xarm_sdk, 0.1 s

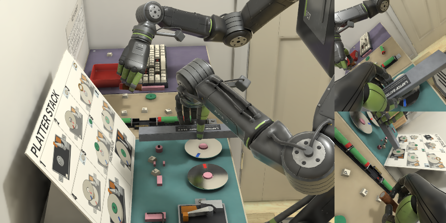R 552 -160 869, 35 0 -94, 10 99 4, 7, tips 17 30 107, 18 59 108, 6 45 63, -10 43 56, -22 42 51. L 380 80 877, -1 0 -100, 4 100 0, 27, tips 15 -26 124, 20 -68 125, 4 -68 125, -13 -68 122, -27 -64 109. Base. Camera 489 1060 1523, -3 -86 -52, -100 5 -3
right.set_servo_cartesian([552.3, -160.2, 868.7, 177.6, 20.1, 173.4])
right.set_gripper_position(58)
right.move_thumb(17.3, 30.5, 106.7)
right.move_index(18.1, 59.4, 108.1)
right.move_middle(6.5, 44.7, 63.4)
right.move_ring(-10.0, 42.7, 56.3)
right.move_little(-21.8, 41.7, 51.3)
left.set_servo_cartesian([379.7, 79.6, 877.4, -179.8, -0.4, 177.9])
left.set_gripper_position(237)
left.move_thumb(14.6, -25.8, 124.3)
left.move_index(20.4, -67.5, 125.1)
left.move_middle(4.4, -67.8, 125.3)
left.move_ring(-12.5, -67.7, 121.7)
left.move_little(-27.5, -64.0, 109.5)
base.move(0.0, 0.0, 0.0)

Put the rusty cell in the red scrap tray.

right.set_servo_cartesian([571.6, -208.7, 868.8, 178.0, 20.2, 170.8])
right.set_gripper_position(0)
right.move_thumb(16.7, 32.4, 104.9)
right.move_index(19.1, 53.7, 105.3)
right.move_middle(6.5, 44.7, 63.6)
right.move_ring(-10.6, 42.8, 55.8)
right.move_little(-21.2, 41.2, 51.6)
left.set_servo_cartesian([379.5, 79.5, 877.6, -179.8, -0.4, 177.9])
left.set_gripper_position(102)
left.move_thumb(14.0, -46.9, 118.3)
left.move_index(20.1, -56.5, 122.2)
left.move_middle(4.1, -61.4, 123.3)
left.move_ring(-12.2, -64.1, 120.8)
left.move_little(-27.5, -63.9, 109.5)
